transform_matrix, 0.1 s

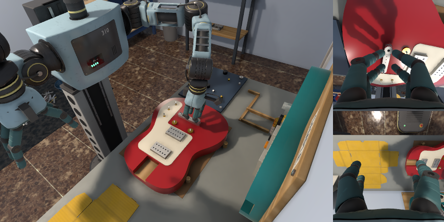R 354 -361 321, 0 0 -100, 0 100 0, 112, tips 19 -66 131, 19 66 131, -19 66 131, -19 -66 131. L 483 76 85, -8 -2 -100, 17 -99 0, 13, tips 19 15 131, 19 -15 131, -19 -15 131, -19 14 131. Base. Camera 776 -415 684, -47 53 -71, 80 60 -7
right matrix: -1.000 0.000 -0.002 0.354 0.000 1.000 0.002 -0.361 0.002 0.002 -1.000 0.321; gripper: 0.112; thumb: 0.019 -0.066 0.131; index: 0.019 0.066 0.131; middle: -0.019 0.066 0.131; ring: -0.019 -0.066 0.131
left matrix: 0.982 0.169 -0.084 0.483 0.168 -0.986 -0.015 0.076 -0.086 0.001 -0.996 0.085; gripper: 0.013; thumb: 0.019 0.015 0.131; index: 0.019 -0.015 0.131; middle: -0.019 -0.015 0.131; ring: -0.019 0.014 0.131
base: 0.000 0.000 0.000

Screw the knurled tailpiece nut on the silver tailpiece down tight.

right matrix: -1.000 0.000 -0.001 0.354 0.000 1.000 0.001 -0.361 0.001 0.001 -1.000 0.321
left matrix: 0.677 0.734 -0.058 0.488 0.731 -0.679 -0.062 0.066 -0.086 0.000 -0.996 0.084; gripper: 0.014; thumb: 0.019 0.016 0.131; middle: -0.019 -0.016 0.131; ring: -0.019 0.015 0.131
